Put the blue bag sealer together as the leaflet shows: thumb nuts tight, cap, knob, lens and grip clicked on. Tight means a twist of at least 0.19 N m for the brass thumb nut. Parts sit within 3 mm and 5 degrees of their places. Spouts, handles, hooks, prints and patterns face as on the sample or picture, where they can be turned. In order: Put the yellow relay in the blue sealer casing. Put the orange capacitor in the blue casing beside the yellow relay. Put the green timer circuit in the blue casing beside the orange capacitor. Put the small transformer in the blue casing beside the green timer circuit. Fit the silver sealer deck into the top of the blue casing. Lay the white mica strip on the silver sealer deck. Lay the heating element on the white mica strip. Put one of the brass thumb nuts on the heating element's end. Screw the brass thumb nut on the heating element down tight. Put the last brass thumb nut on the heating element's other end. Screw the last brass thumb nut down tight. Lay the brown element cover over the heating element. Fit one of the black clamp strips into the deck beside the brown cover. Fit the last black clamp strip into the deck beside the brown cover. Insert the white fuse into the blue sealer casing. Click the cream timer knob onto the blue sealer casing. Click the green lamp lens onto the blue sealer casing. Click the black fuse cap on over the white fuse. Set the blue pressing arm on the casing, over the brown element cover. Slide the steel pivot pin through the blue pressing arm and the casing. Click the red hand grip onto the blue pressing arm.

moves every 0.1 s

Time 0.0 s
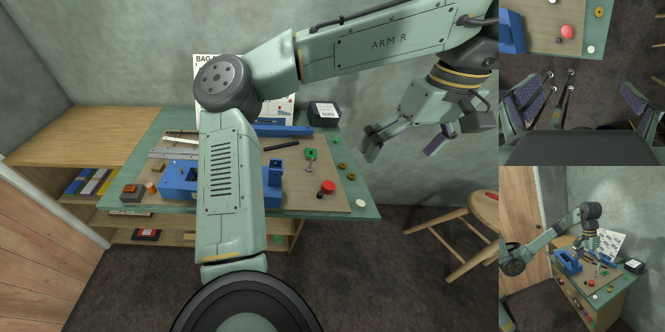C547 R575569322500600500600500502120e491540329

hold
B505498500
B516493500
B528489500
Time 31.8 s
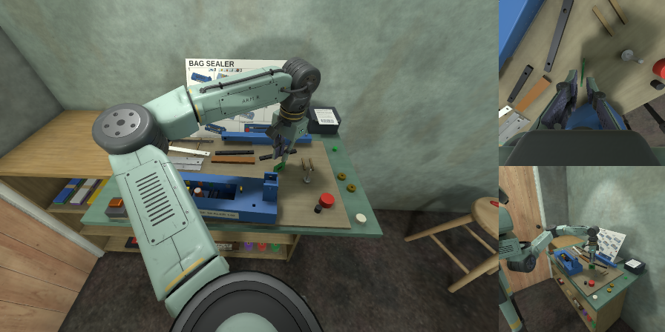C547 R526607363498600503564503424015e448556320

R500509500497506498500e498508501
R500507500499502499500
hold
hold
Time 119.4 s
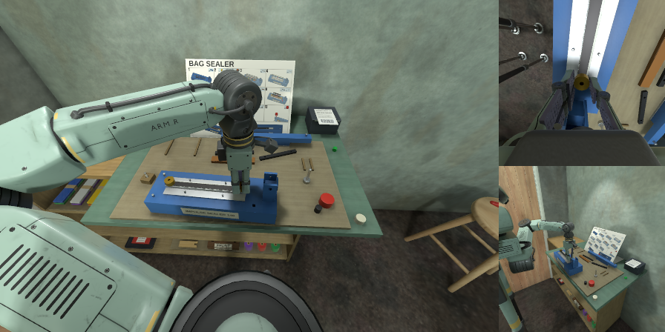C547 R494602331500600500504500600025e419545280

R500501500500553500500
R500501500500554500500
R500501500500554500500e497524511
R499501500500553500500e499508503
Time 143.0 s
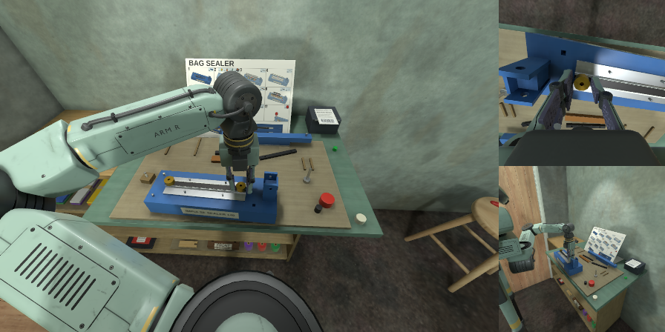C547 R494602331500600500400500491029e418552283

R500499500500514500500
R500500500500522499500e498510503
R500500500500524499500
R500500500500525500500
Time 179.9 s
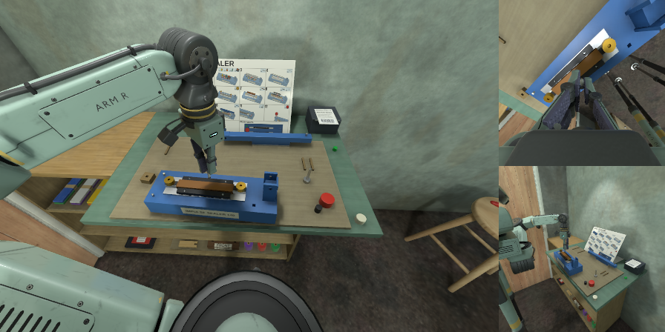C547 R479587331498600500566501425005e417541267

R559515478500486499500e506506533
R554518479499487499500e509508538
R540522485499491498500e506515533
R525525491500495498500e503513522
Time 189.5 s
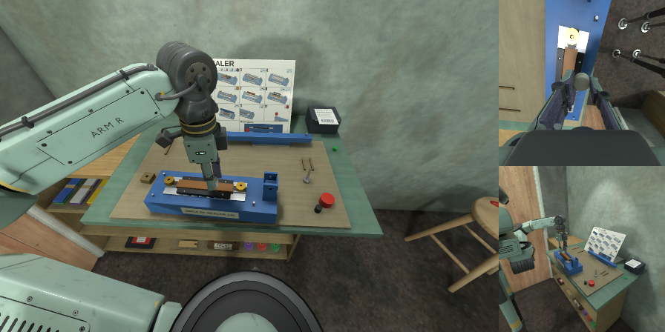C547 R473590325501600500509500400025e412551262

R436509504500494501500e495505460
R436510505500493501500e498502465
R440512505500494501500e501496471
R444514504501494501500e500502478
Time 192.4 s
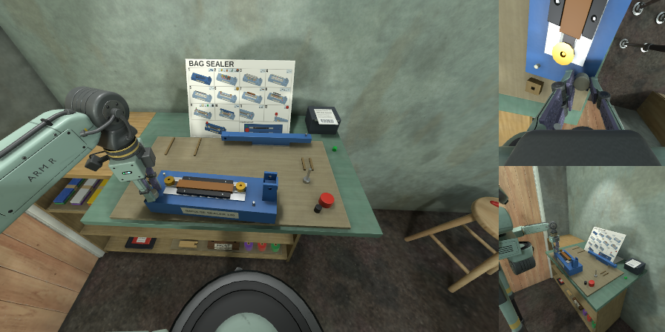C547 R433606329500600500523500403025e409559243

hold
R500509500
R500506500
R500502500
R500499500e501496499
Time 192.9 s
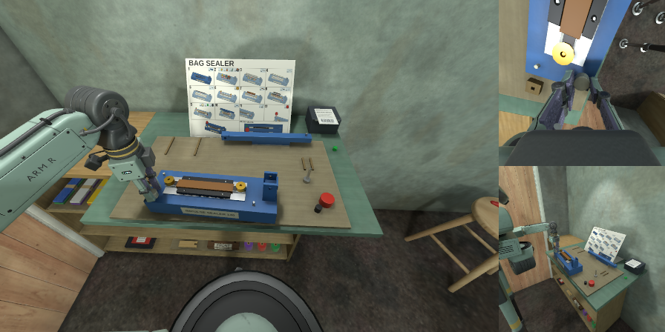C547 R433606329500600500523500403025e409559243

hold
hold
hold
R500498500500500500510
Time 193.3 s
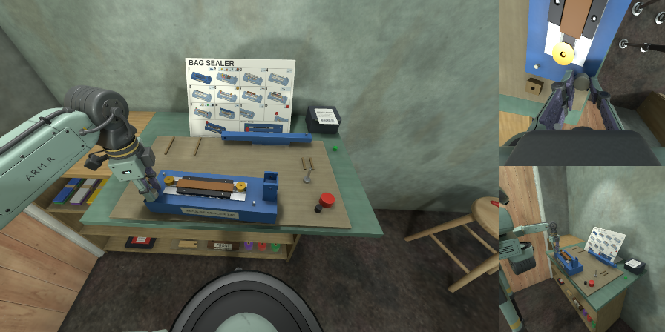C547 R433606329500600500523500403025e410558242

R500498500500500500509
hold
hold
R500496500
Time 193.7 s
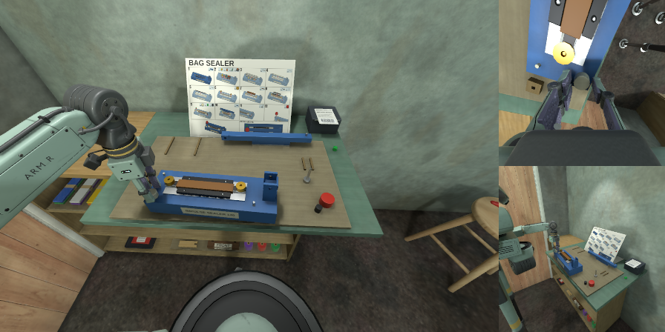C547 R433605329500600500523500403035e410557242

R501486500
R508479504
R520478509e503485515
R536485516500500500495e504483525
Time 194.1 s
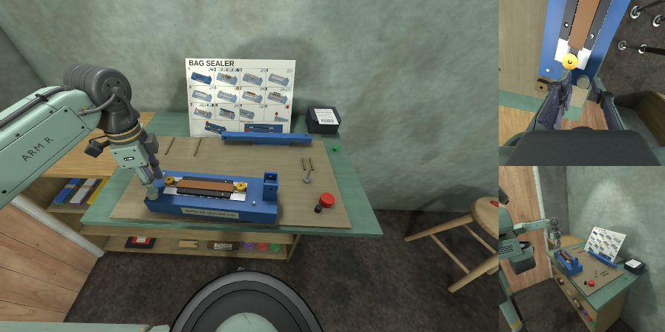C547 R439597331500600500523500403035e411553246

R549495522e505485536
R556503525e506489544
R557507526e509491548
R557508526e512492549
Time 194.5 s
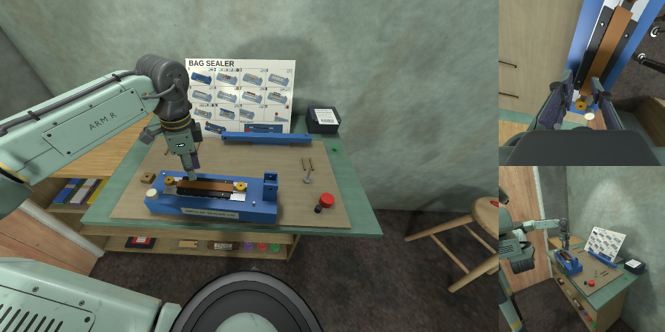C547 R463598342500600500522500403030e414548264

R559508526e516492551
R559508526e519497553
R559508526e520510557
R557508526
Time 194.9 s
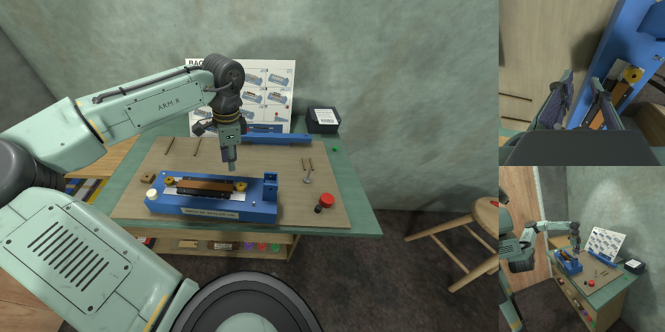C547 R489602352500600499522500403030e423547288

R558508526
R559508527e537499549
R559508527e540499545
R559507527e543501542
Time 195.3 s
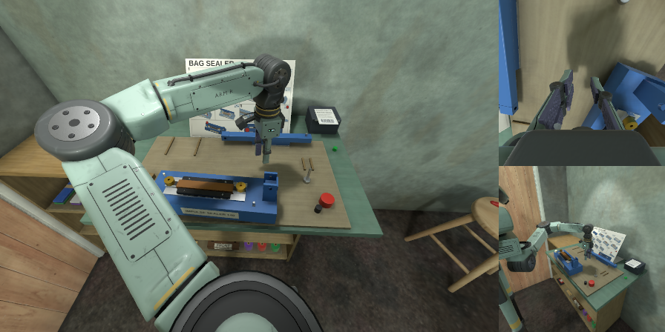C547 R515605363500600499523499403030e439548309

R558507527e546503539
R558508527e549504536
R558508527e551506532
R558508527e553508528
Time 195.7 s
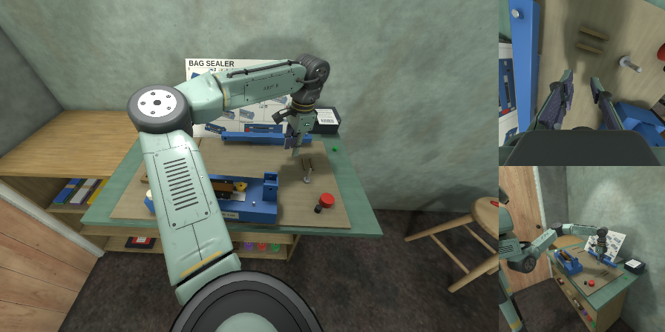C547 R541608374500600499523499403030e461550325

R559508527e557510525
R559508527e560512521
R556508527e561511515
R555507526e563511510
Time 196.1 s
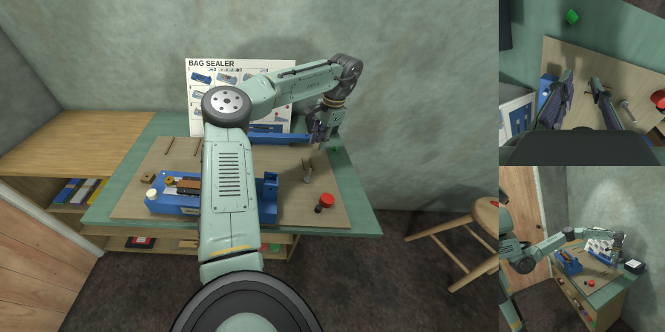C547 R566612385500600499523499403030e488554334

R555508526e567513505
R548509523
R535511517
R519511511
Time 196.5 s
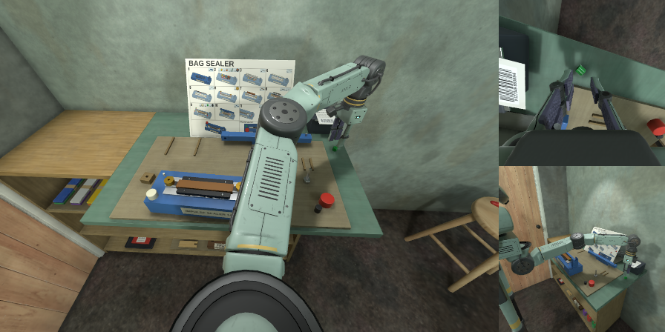C547 R585616393500600499522499403030e515561335

R507510506
R502507504
hold
R499501501
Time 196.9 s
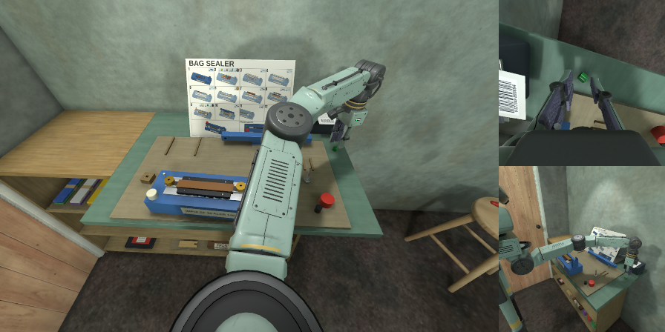C547 R586619394500600499522499403030e519563334

hold
hold
R500500500
R500500500501499500500
R500499499501494500500
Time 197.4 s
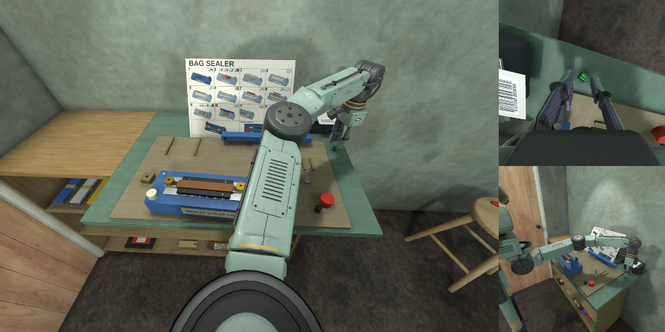C547 R586619394500600500523500403030e518563335

R499497498500487500500
R498495497500476500500
R497495496500467500500e494491499
R497495495500464500500
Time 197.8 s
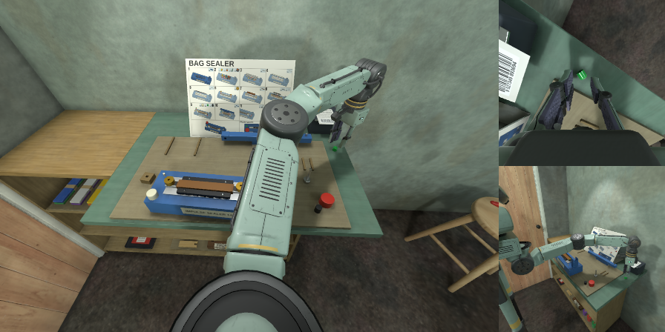C547 R585617392500600500553500415030e516561335

R497495495500464500500
R498499496500471500500
R499502497500478500500
R499506498500487499500
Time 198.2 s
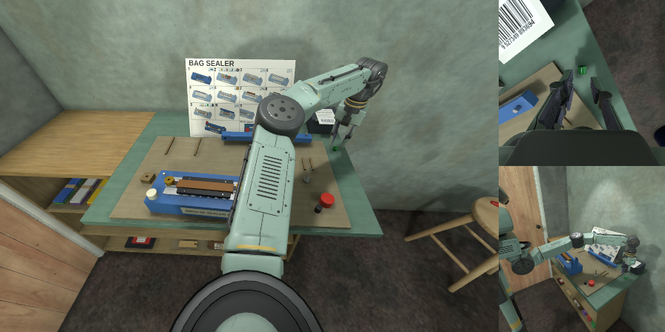C547 R584616391499600501585501447030e514559335

R499508499500495499500
R499506500500499500500
hold
hold
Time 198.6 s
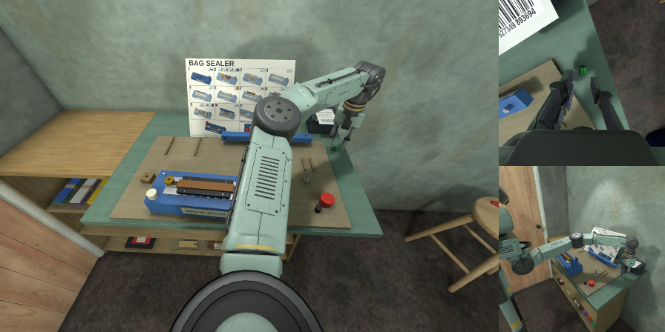C547 R584618391500600501587500451030e512560335

hold
R501505500499499500494
R501510500
R500512500500499500500e500502501
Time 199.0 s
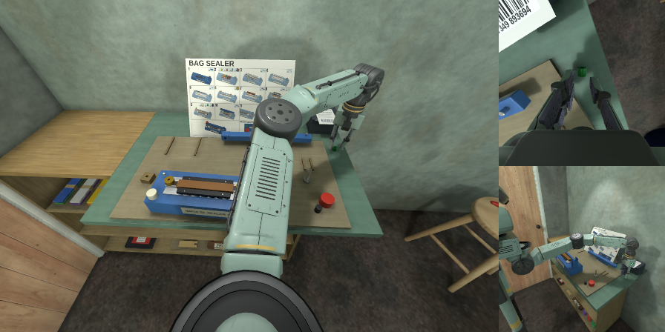C547 R584620390500600500587500451024e513562335

R500511500
R500508499
R500506500
hold
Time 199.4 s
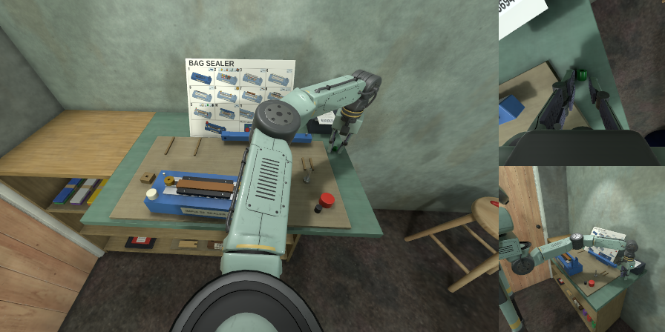C547 R584624390500600500588500452024e512562336

R500501500
R500500500500500500486
R500500500
hold
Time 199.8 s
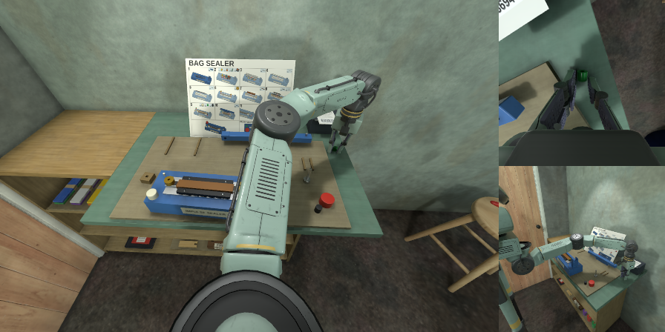C547 R584624390500600500588500452017e512563336

hold
hold
hold
R500500500500500500493
